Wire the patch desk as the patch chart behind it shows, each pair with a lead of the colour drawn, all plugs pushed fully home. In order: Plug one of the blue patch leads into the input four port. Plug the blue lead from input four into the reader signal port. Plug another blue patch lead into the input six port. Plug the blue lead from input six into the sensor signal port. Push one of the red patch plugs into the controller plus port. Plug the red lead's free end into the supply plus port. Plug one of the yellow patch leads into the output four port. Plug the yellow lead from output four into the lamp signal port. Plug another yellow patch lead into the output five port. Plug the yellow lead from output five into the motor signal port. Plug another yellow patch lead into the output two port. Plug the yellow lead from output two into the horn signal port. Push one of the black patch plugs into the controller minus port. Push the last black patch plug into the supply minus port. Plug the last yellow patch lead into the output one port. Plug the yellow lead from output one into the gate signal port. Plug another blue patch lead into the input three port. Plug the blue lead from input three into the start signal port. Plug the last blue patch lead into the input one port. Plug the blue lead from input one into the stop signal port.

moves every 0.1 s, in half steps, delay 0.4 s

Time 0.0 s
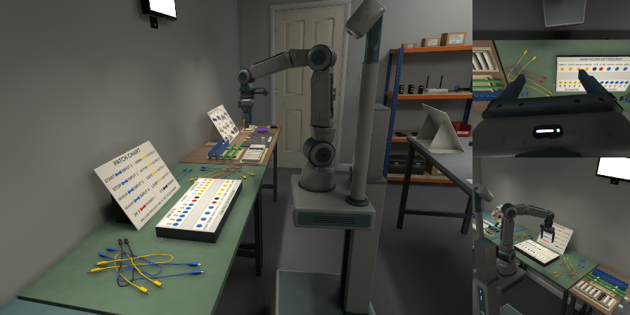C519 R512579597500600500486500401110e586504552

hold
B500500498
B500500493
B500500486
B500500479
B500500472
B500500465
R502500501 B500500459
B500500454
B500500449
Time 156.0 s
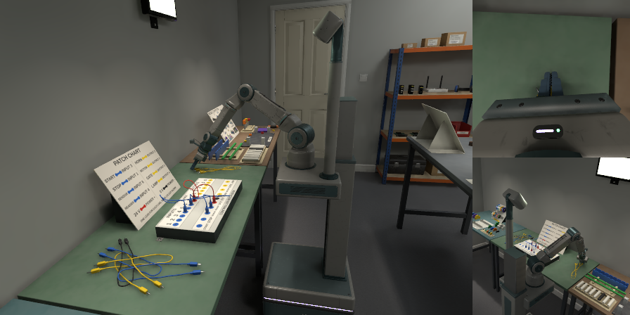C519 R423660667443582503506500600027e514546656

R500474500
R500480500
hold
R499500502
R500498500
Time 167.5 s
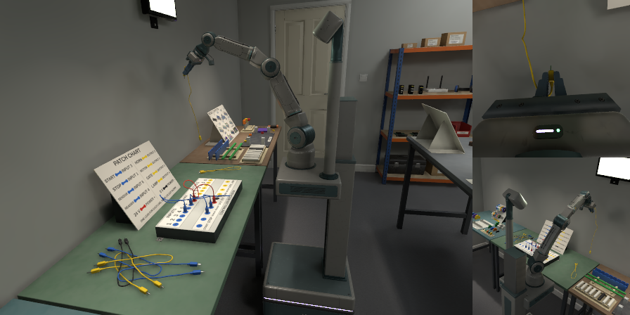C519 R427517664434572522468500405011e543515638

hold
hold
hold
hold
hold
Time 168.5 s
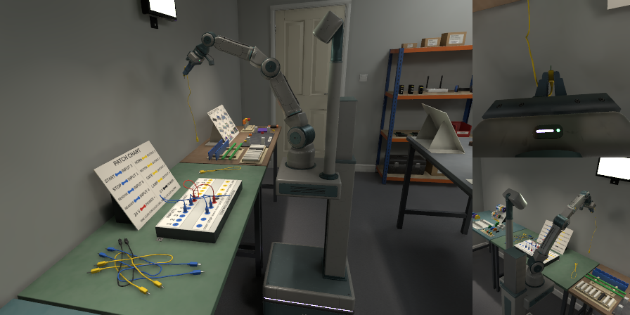C519 R427517664434572522468500405011e543515638

hold
hold
hold
hold
hold
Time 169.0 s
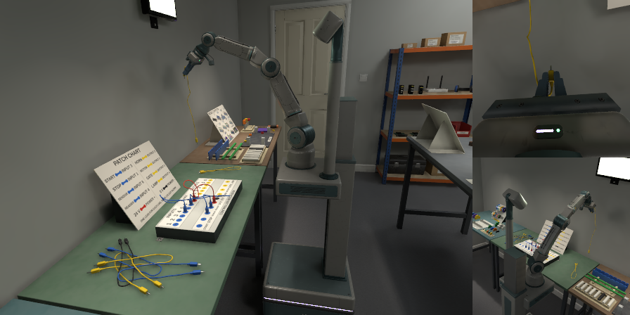C519 R427517664434572522468500405011e543515638

hold
hold
hold
hold
hold
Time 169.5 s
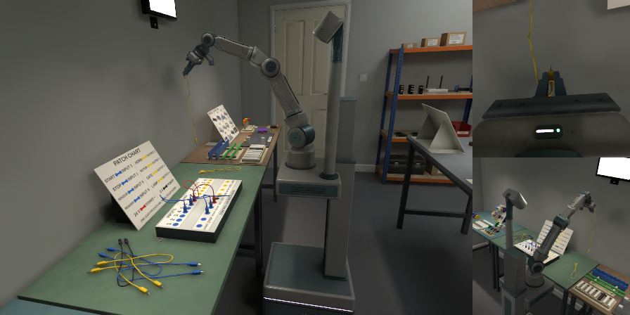C519 R427517664434572522468500405011e543515638

hold
hold
hold
hold
hold
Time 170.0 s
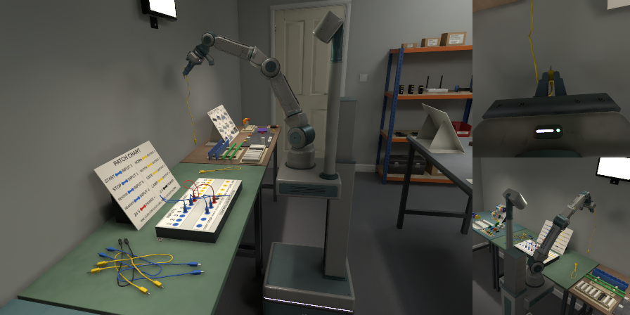C519 R427517664434572522468500405011e543515638

hold
hold
hold
hold
hold
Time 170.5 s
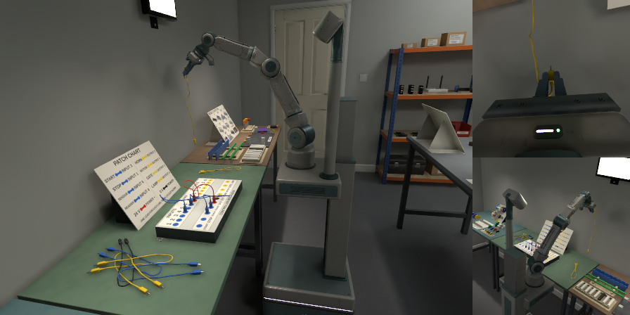C519 R427517664434572522468500405011e543515638

hold
hold
hold
hold
hold
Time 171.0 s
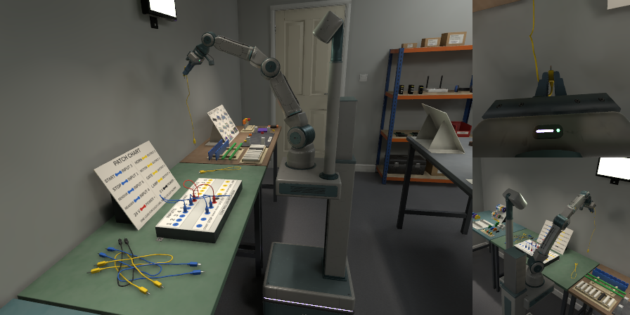C519 R427517664434572522468500405011e543515638

hold
hold
hold
hold
hold
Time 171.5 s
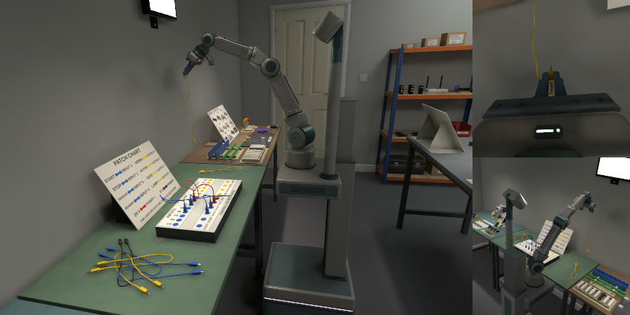C519 R427517664434572522468500405011e543515638

hold
R498508504e503500511
R495518509
R494528515
R493534514
R494538511
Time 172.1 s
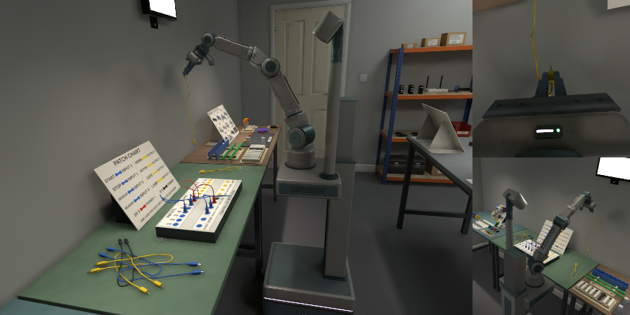C519 R427517664434572522468500405011e543515638

R494542508
R495546504
R497550501
R499552497
R501554494
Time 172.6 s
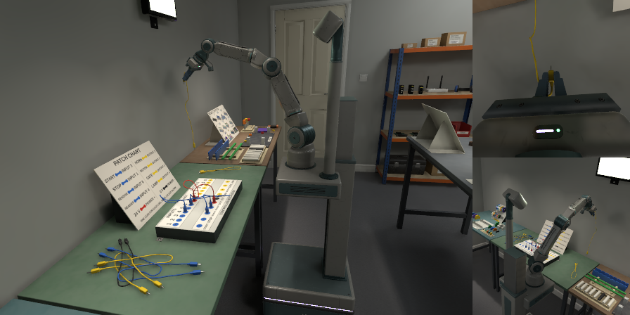C519 R425527667434572522468500405011e546514640

R501558489
R503558486
R507560479
R510562469
R516558452
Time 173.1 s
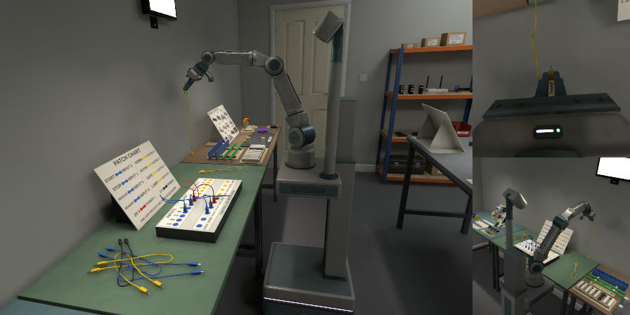C519 R425542666434572522468500405011e549512639

R522552437497500496500
R529556418497498492500
R533566407497496489500
R536572401497496489500
R537572400497496489500
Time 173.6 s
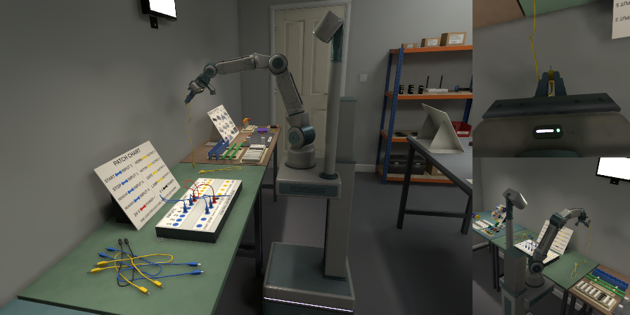C519 R428557656435572522468500405011e554509633

R538572402497496489500e504496480
R535572403497496489500
R534572405497496492500
R536574401
R537574400498496499500
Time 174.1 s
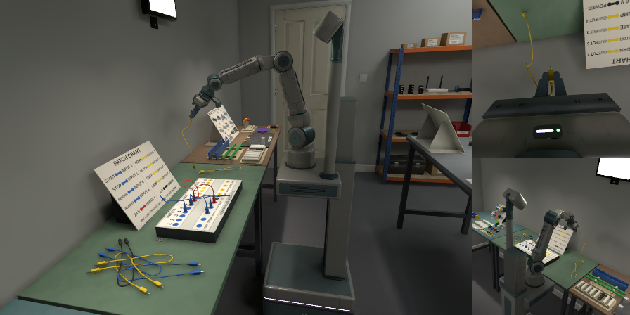C519 R438576629441579518471500404011e557507625

R536574401
R536576401500496500500
R535578403500496500500
R533584411498496499500
R529592423e438524481
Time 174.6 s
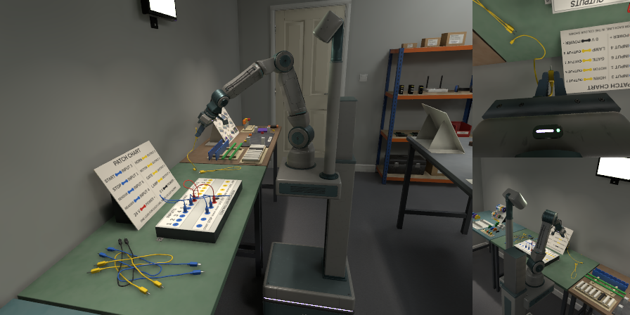C519 R447596603443581515474500403011e554507618

R522600441e428532482
R513600462500500500500e426536482
R507588483
R503572495
R502552501
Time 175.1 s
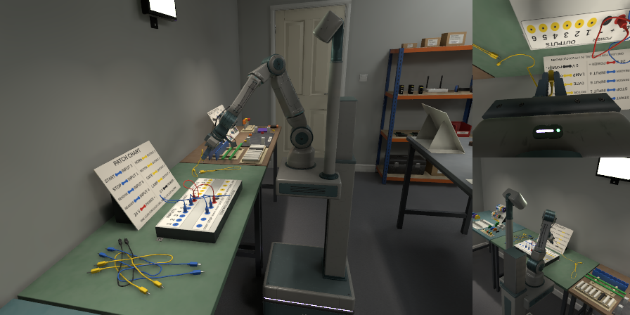C519 R455620581443581513477500403011e540512612

R502536501
R502524501
R500514500
R500506500
hold
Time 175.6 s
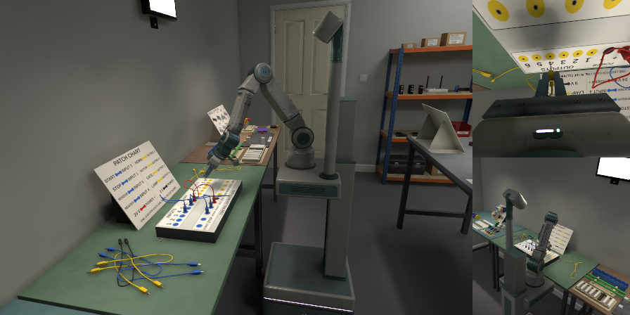C519 R456638579443581513477500403011e527520609

hold
R500502500
R500506500
R500508500
R500510500
R502512501
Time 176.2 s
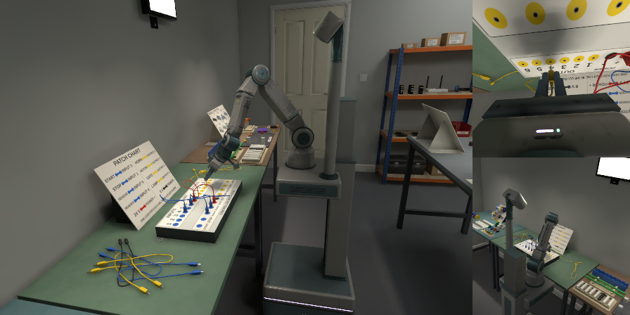C519 R456640579443581513477500403011e525521609

R502512501
R500512500
R500512500
R500512500
R500514500
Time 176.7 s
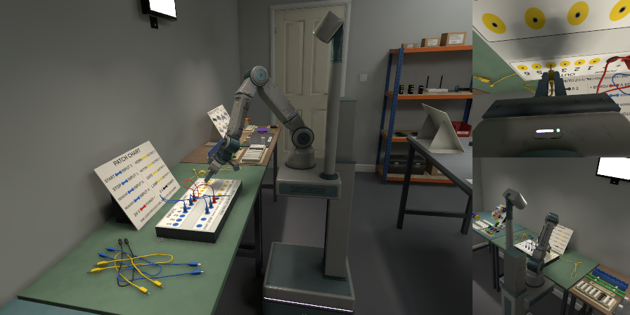C519 R457643579443581513477500403011e523523609

R500514500
R500518500
R500520500
R500520500
R500522500
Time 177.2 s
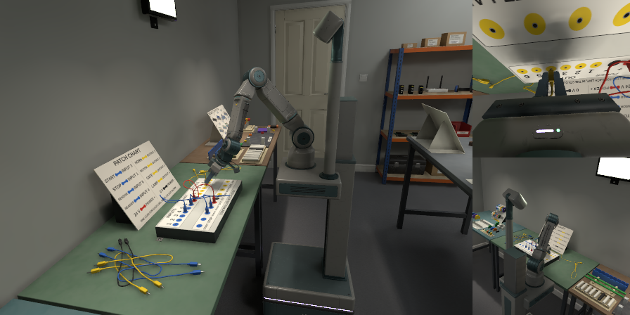C519 R457645579442580514477500403011e521524609

R498502499500500500500
R500502500499500497500
hold
hold
hold
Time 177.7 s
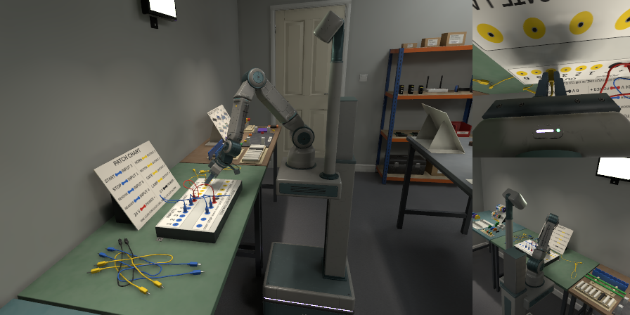C519 R457646579441580514477500403011e520525608

hold
R500502500499500497514
R500502500499498497510
hold
hold
hold
